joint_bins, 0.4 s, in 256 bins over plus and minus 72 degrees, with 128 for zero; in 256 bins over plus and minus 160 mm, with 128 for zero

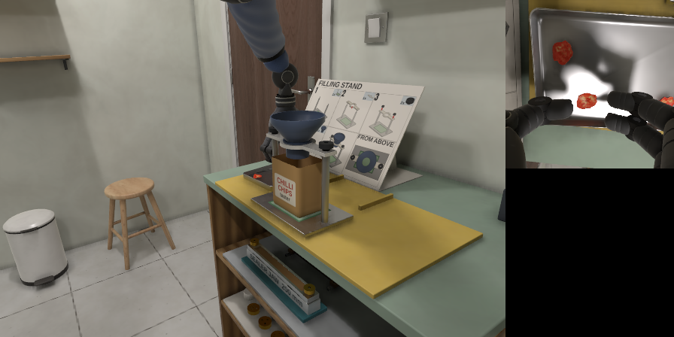R joints 93 6 -127 41 -67 29 -28, 1041 -141 39, 0 0 -100, -93 37 0, 39, tips 0 -31 159, 15 30 160, -15 30 160. Torso joints 725. Base. Camera 139 -618 386, 78 53 -34, 54 -84 -5

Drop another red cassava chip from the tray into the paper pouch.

127 130 130 133 133 119 132 60 128 128 128 128 127 128 128 127 128 128 128 128 128
